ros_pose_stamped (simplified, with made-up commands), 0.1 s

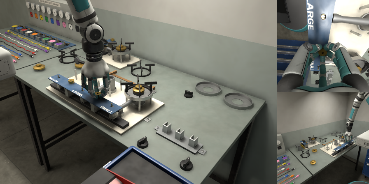R 433 -140 86, 0 0 -100, 66 -75 0, 20, tips 0 -18 147, 16 -5 146, 10 14 147, -12 15 146, -17 -6 146. Base. Camera -88 -809 589, 65 56 -51, 66 -75 0
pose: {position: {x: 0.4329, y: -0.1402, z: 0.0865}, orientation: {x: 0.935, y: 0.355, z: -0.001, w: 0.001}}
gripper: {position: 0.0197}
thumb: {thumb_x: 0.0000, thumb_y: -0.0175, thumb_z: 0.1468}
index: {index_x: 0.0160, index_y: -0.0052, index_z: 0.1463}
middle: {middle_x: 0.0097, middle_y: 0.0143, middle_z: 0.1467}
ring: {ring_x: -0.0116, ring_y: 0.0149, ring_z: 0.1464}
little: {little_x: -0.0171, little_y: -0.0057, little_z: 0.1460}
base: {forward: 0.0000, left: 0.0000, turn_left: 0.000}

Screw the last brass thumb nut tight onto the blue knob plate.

pose: {position: {x: 0.4337, y: -0.1410, z: 0.0867}, orientation: {x: 0.991, y: 0.132, z: -0.001, w: 0.001}}
gripper: {position: 0.0051}
thumb: {thumb_x: -0.0010, thumb_y: -0.0061, thumb_z: 0.1407}
index: {index_x: 0.0012, index_y: 0.0034, index_z: 0.1365}
middle: {middle_x: -0.0002, middle_y: 0.0010, middle_z: 0.1378}
ring: {ring_x: -0.0019, ring_y: 0.0006, ring_z: 0.1365}
little: {little_x: -0.0029, little_y: -0.0017, little_z: 0.1379}
base: {forward: 0.0000, left: -0.0001, turn_left: 0.000}
